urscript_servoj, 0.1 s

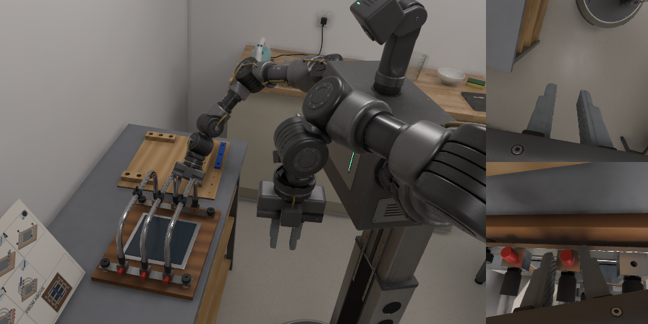R joints 51 61 -96 86 -11 10 33, 510 -357 51, 42 56 -72, -90 34 -26, 26. L joints 147 46 -115 139 -73 39 77, 350 290 487, 0 0 -100, -97 24 0, 24. Torso joints 922. Base. Camera 561 814 1054, -19 -79 -58, -98 18 7
servoj([0.8863, 1.0618, -1.6842, 1.5077, -0.1889, 0.1689, 0.5838]) # right
rq_move(194) # right
servoj([2.5730, 0.7960, -2.0087, 2.4193, -1.2680, 0.6776, 1.3366]) # left
rq_move(199) # left
set_torso([0.922])
set_base([0.000, 0.000, 0.0000])

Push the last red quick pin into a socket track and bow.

servoj([0.8834, 1.0697, -1.6841, 1.5070, -0.1869, 0.1762, 0.5802]) # right
